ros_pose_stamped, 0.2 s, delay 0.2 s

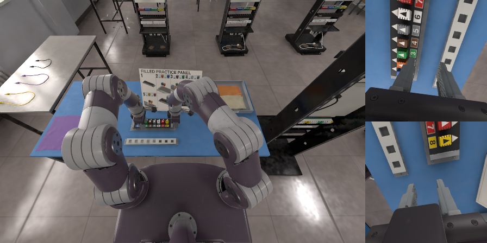R 445 38 116, -1 -1 -100, 100 0 -1, 40. L 438 242 116, 1 1 -100, -100 0 -1, 42. Base. Camera 12 -1 848, 52 0 -86, 0 -100 0
right_pose: {position: {x: 0.4449, y: 0.0379, z: 0.1158}, orientation: {x: -0.706, y: -0.708, z: 0.004, w: 0.000}}
right_gripper: {position: 0.0403}
left_pose: {position: {x: 0.4380, y: 0.2420, z: 0.1163}, orientation: {x: -0.706, y: 0.708, z: 0.000, w: 0.004}}
left_gripper: {position: 0.0422}
base: {forward: 0.0000, left: 0.0000, turn_left: 0.000}

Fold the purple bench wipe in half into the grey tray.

right_pose: {position: {x: 0.4443, y: 0.0387, z: 0.1161}, orientation: {x: -0.706, y: -0.708, z: 0.004, w: 0.000}}
right_gripper: {position: 0.0408}
left_pose: {position: {x: 0.4374, y: 0.2428, z: 0.1163}, orientation: {x: -0.706, y: 0.708, z: 0.000, w: 0.005}}
base: {forward: 0.0009, left: 0.1205, turn_left: 0.000}
